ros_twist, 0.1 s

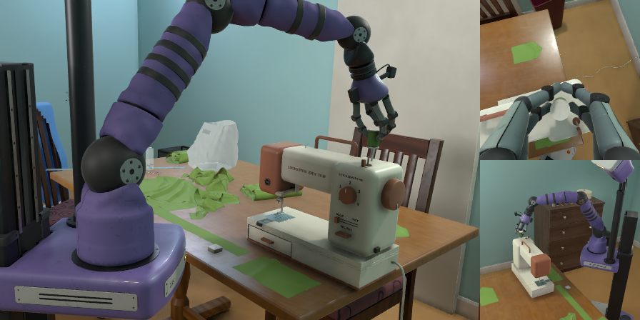R 610 336 364, 36 22 -91, 53 -85 0, 0, tips 18 -4 146, 18 9 146, -18 20 146, -18 -20 146. Camera 348 -814 534, -7 97 -22, 100 7 3

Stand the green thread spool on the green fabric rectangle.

twist: {linear: {x: -0.071, y: -0.021, z: 0.125}, angular: {x: 0.00, y: 0.00, z: 0.00}}
gripper: {position: 0.000}
thumb: {thumb_x: 0.000, thumb_y: 0.000, thumb_z: 0.000}
index: {index_x: 0.000, index_y: 0.000, index_z: 0.000}
middle: {middle_x: 0.000, middle_y: 0.000, middle_z: 0.000}
ring: {ring_x: 0.000, ring_y: 0.000, ring_z: 0.000}
